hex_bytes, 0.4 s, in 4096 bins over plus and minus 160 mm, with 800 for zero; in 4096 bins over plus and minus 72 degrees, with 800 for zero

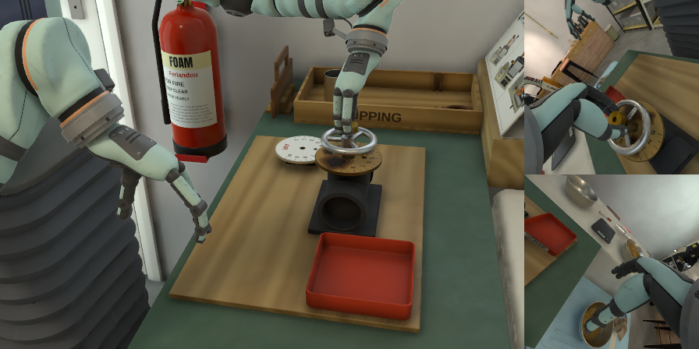R -125 363 526, 0 100 0, 93 0 -38, 81, tips 13 -10 103, 18 89 104, 3 90 105. L 117 421 859, 0 100 1, 40 -1 92, 24, tips 13 -18 105, 18 -54 106, 4 -55 106. Base. Camera 599, -2 51 86, 100 5 0

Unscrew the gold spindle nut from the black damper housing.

8008008008008008000008008008008008008008008008007F97FD7FE7FC7FD340ECB80B7937E08028477E87FF8367ED800800800
